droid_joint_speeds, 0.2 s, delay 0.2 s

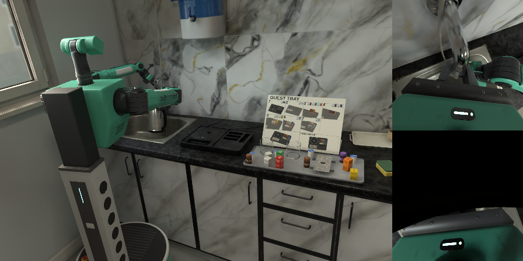R joints 77 8 -87 41 96 -68 -31, 789 -31 48, 5 33 -94, 87 -48 -12, 29. L joints 93 7 -91 38 106 -60 -15, 872 9 256, 33 -45 -83, -70 -71 10, 33. Torso joints 663. Base. Camera -1145 -949 804, 87 29 -39, 28 -96 -10

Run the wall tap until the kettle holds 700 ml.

[0.00, 0.00, 0.00, 0.00, 0.00, 0.00, 0.00, 1.00, 0.18, -0.05, -0.39, 0.26, -0.46, 0.12, 1.05, 1.00, 0.003, 0.000, 0.000, 0.00]
